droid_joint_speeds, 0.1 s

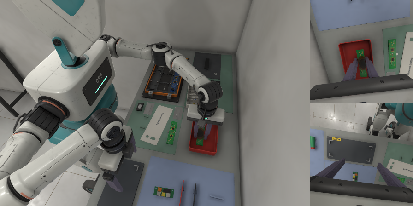R joints 133 63 -112 124 -65 93 -123, 343 -262 907, 1 1 -100, -3 100 1, 128. L joints 95 -5 -89 43 -87 93 -40, 572 -16 819, 0 -1 -100, -100 -3 0, 31. Torso joints 210. Base. Camera 545 -468 1519, -23 62 -75, 96 28 -6

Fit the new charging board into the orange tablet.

[0.00, 0.00, 0.00, 0.00, 0.00, 0.00, 0.00, 0.00, 0.08, -0.02, 0.03, -0.04, 0.03, 0.08, -0.02, 0.76, 0.000, 0.000, 0.000, 0.00]
